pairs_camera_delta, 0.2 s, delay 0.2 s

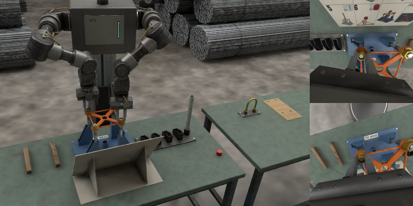R -355 31 1750, -7 84 54, 92 -15 35, 23. L -174 80 1696, -6 84 54, -98 4 -17, 23. Base. Camera 1230, 7 -84 -54

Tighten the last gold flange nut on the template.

R: position x=+2 y=+0 z=-1 rotation rx=-4.0 ry=+47.1 rz=+29.8 grip=-23 | L: position x=+0 y=-1 z=+0 rotation rx=-4.1 ry=+45.8 rz=+29.6 grip=-23 | base forward=+0 left=+0 turn_left=+0.0
